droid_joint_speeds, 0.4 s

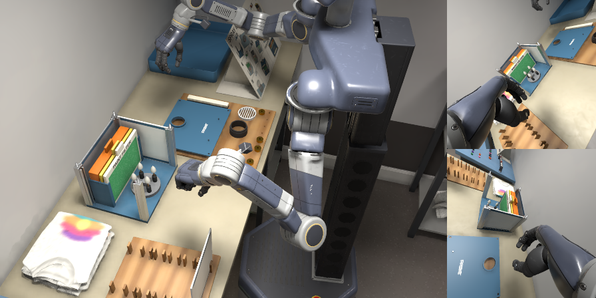R joints 46 64 -55 91 72 -87 -17, 533 -183 1083, 0 0 -100, 66 75 0, 27, tips 15 25 125, 24 67 125, 6 68 125, -10 40 66, -22 39 60. L joints 90 39 -52 120 73 -102 -28, 360 314 1055, 6 -5 -100, -82 56 -7, 19, tips 15 -30 124, 24 -64 125, 6 -64 125, -10 -40 66, -21 -39 60. Torso joints 647. Base. Camera 174 1111 2055, 10 -69 -72, -99 -14 0

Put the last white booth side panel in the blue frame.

[0.00, 0.00, 0.00, 0.00, 0.00, 0.00, 0.00, 0.72, 0.000, 0.000, 0.000, 0.000, 0.000, 0.000, 0.000, 0.000, 0.000, 0.000, 0.000, 0.000, 0.000, 0.000, 0.000, 0.40, 0.08, 0.21, -0.25, -0.07, -0.03, -0.06, 0.80, 0.000, 0.000, 0.000, 0.000, 0.000, 0.000, 0.000, 0.000, 0.000, 0.000, 0.000, 0.000, 0.000, 0.000, 0.000, 0.000, 0.000, 0.000, 0.000]
